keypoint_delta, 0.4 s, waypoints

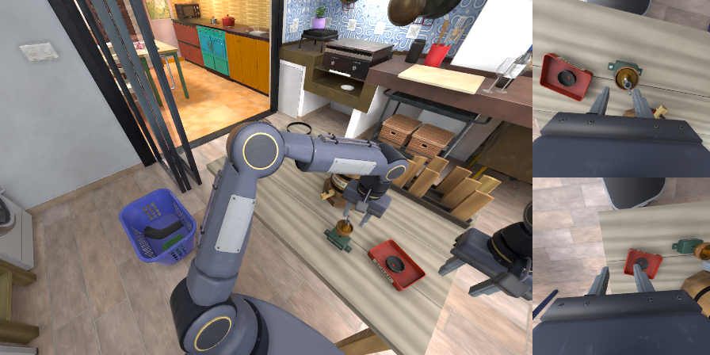R 411 443 141, 0 100 0, -67 0 74, 44. L 274 511 343, 0 100 0, -74 0 67, 42. Base. Camera 656, 0 70 71, 100 0 0

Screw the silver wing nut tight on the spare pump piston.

R500500500 L523500487494501492505500507 B500500500
